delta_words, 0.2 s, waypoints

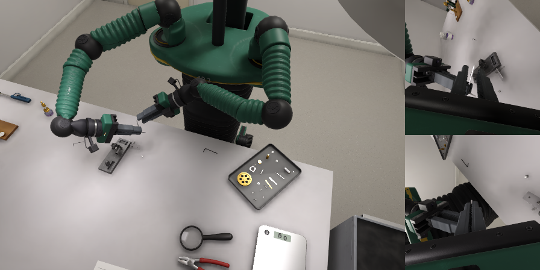R -254 832 584, 79 53 31, -49 85 -19, 2. L -240 821 635, -86 48 -17, 45 87 18, 20. Base. Camera 985, 0 83 56, 100 0 0

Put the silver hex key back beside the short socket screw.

R right 0 tipaway 0 close 2 L left 16 down 9 near 3 tipaway 0 B500501500
